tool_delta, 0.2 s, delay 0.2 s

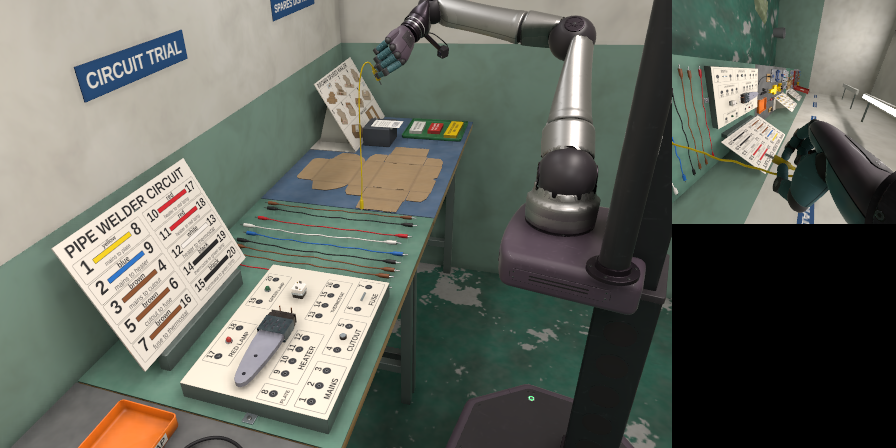R 69 355 1344, -82 57 0, -1 -1 -100, 0, tips 18 34 106, 19 55 108, 7 44 66, -10 42 59, -21 41 53. Base. Camera 1591, -3 50 87, 100 7 0

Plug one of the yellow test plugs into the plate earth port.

R482550462482500488499t500503498i500497498m500500500l500500499 B500500500
